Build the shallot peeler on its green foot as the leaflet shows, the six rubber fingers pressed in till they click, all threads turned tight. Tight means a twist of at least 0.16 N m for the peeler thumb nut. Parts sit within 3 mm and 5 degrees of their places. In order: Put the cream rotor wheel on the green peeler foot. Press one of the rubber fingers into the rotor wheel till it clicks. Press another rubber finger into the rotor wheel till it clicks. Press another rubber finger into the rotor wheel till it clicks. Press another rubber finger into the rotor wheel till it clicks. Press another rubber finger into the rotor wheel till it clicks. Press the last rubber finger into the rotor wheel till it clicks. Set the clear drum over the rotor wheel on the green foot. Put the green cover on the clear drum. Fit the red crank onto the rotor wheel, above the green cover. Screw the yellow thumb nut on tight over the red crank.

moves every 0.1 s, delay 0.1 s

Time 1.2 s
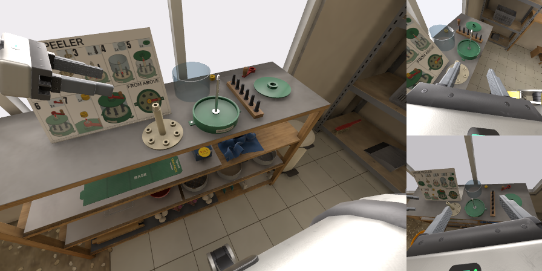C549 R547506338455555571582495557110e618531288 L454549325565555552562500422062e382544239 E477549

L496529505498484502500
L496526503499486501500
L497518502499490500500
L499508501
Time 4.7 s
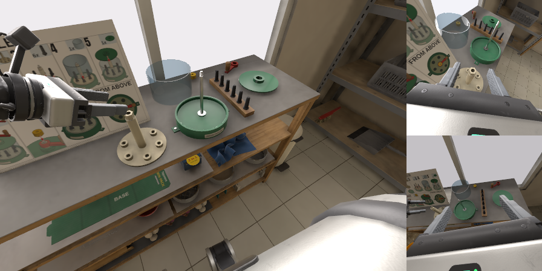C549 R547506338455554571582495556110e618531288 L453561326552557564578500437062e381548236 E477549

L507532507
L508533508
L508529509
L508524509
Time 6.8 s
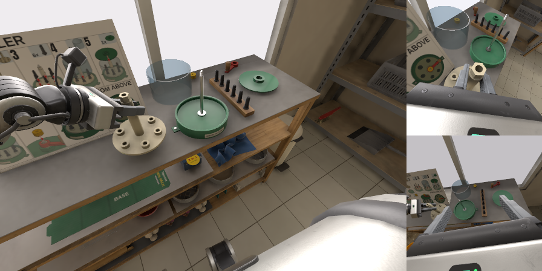C549 R547506338455555571582495556110e618530288 L462565335550558565579500439024e389549250 E477549

L527453514501497500500
L531456516501497500500
L534459518500497499500
L536462519500497499500
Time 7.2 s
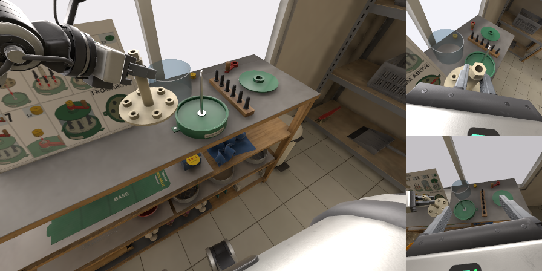C549 R547506338455555571582495556110e618530288 L475545342547558567582500442024e399540265 E477549

L538466521501498500500
L540472524501498500500
L541484529500497500500
L539496532500497500500
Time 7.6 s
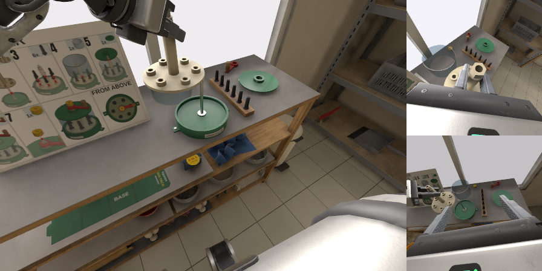C549 R547506338455555571582495556110e618530288 L492531352545557569584500445024e416530278 E477549

L529509529501498500500
L518516522501498500500
L507512512
hold
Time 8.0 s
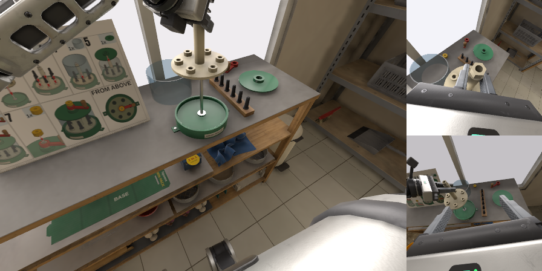C549 R547506338455555571582495556110e618530288 L504535363542557570586500448024e427530282 E477549

L499501500
hold
hold
hold
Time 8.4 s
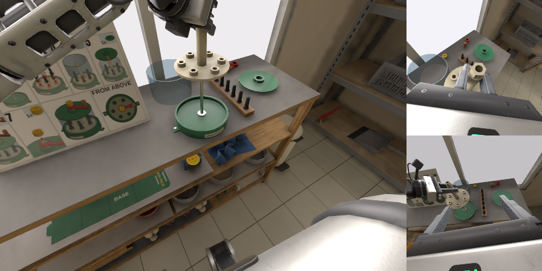C549 R547506338455555571582495556110e618530288 L503536363542557570586500448024e427530282 E477549

L499506499
L499514498
L499519499
L500522499
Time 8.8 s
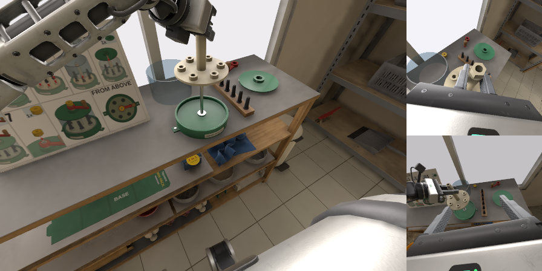C549 R547506338455555571582495556110e618530288 L503541363542557570586500448024e426533282 E477549

L500530500499500500500
L500539500
L500544500
L500544499
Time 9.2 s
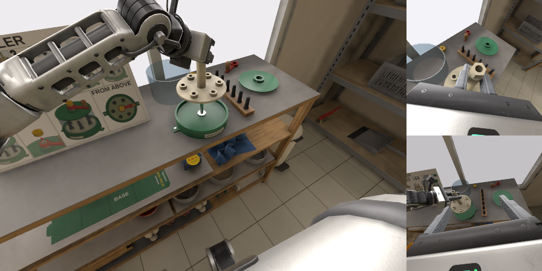C549 R547506338455555571582495556110e618530288 L503557363542558570586500449024e425542281 E477549

L500542499e498520495
L500539500
L500530500
L500520499
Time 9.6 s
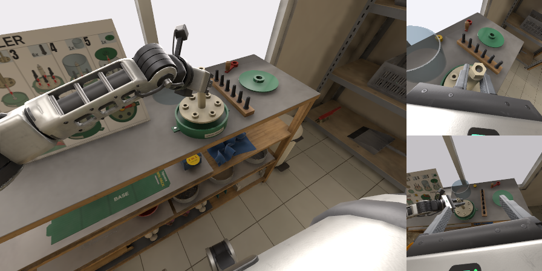C549 R547506338455555571582495556110e618530288 L503573363542558570586499448024e425550278 E477549

L499509500
L499503500
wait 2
L500501500500500500528
hold
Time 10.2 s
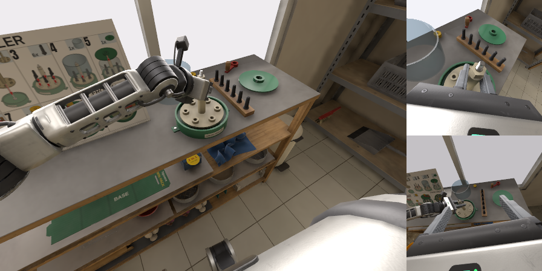C549 R547506338455554571582495556110e618530288 L503576363542557570586500448024e425551278 E477549

hold
hold
R500506502500500500460 L497496496
R499517507499499500460 L493490488
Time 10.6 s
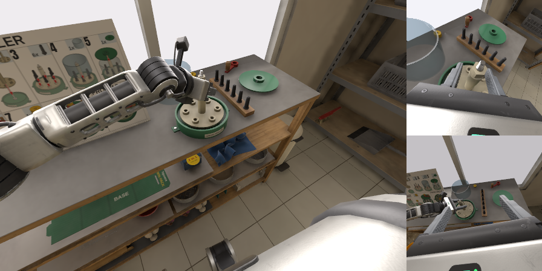C549 R547506339455554571582495556109e618532288 L503576362542558570586500448052e424551278 E477549

R497530512499498500460 L486485481
R497541516499498500460 L478485475
R496547517499498500472 L469487474500499500500
R496549518499498500500 L461489476
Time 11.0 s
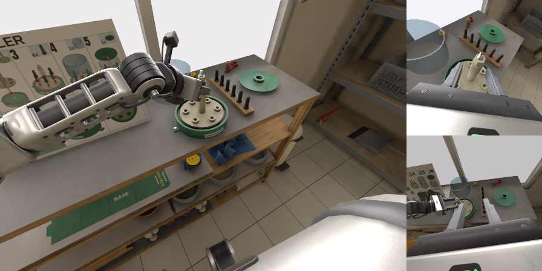C549 R546521344453555568581496559028e611552293 L495570353542557570586500449052e412551272 E477549

R496549518498498500500 L455491480500499500500e461493474
R496549518498498499500 L452493484
R496549518499498499500 L451493487499499500500
R496549518499498500500 L450493489499498500500
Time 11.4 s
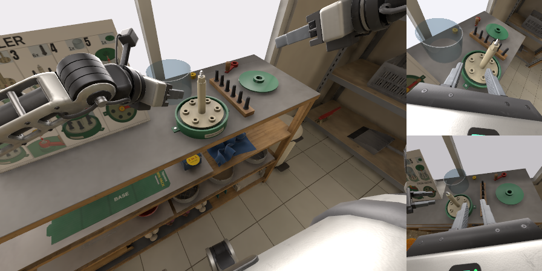C549 R544543352450557565579497562028e604570287 L476566345541557571587500450052e396548260 E477549

R496549518498498500500 L450494491
R496549517498497500500 L450495491500499500500
R497549517499497500500 L450498492e477491466
R497549516499498500500 L450499492500499500500e480490467
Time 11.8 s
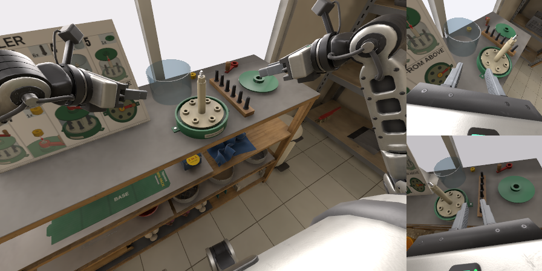C549 R542564360448558562576499565028e600580279 L454564341539557572588500452052e385545246 E477549

R497544514499498500500 L457503493500498500500
R497535510 L468508495
R499523506499499500500 L481509497
R500510502 L492505499
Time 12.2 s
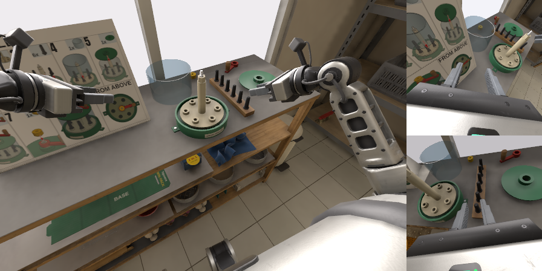C549 R541582365446559560574500567028e597584275 L437565338538557572589500454052e380544236 E477549

hold
R500499500
hold
hold
R500500500500506500500
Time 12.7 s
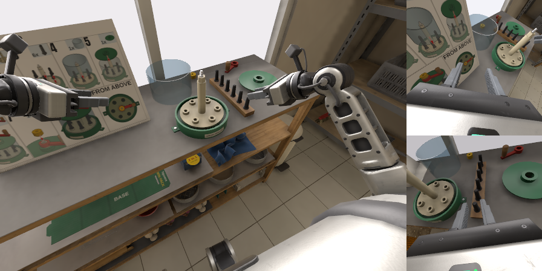C549 R541583366446560559574500567028e597584275 L436566338538557572589500454052e380544236 E477549

R499500500500512500500
R498500499500514500500
R499500499500513500500
R500500499500508500500
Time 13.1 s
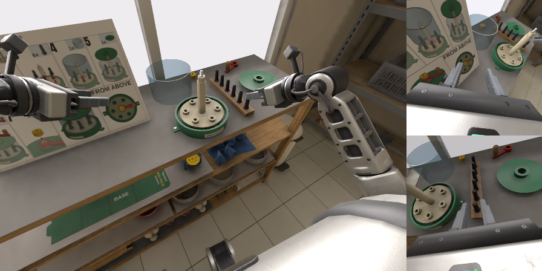C549 R541583365458560568585500552028e593587273 L436566338538557572589500454052e380544236 E477549

hold
hold
R498506503
R496512505500500499500
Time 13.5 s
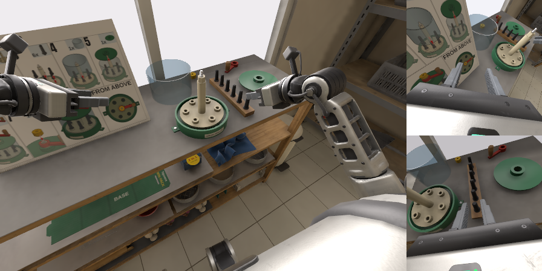C549 R540584366459560569586500550028e593588273 L436566338538557572589500454052e380544236 E477549

R495515507
R495515507
R496515507
R496513506
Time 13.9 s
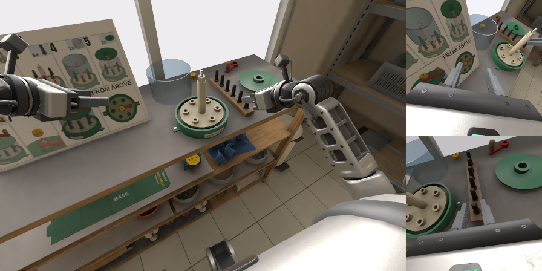C549 R538591369460560569586500550028e590590273 L436566338538557572589500454052e380544236 E477549

R498508503
hold
hold
R500500500500500500472
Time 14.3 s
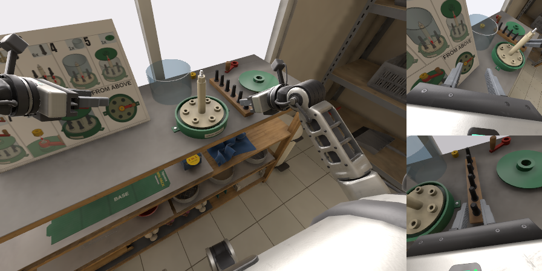C549 R538593370460560569586500550028e590590273 L436566338538557572589500454052e380544236 E477549

hold
hold
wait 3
R499491500500499500500
R496483500500498500500
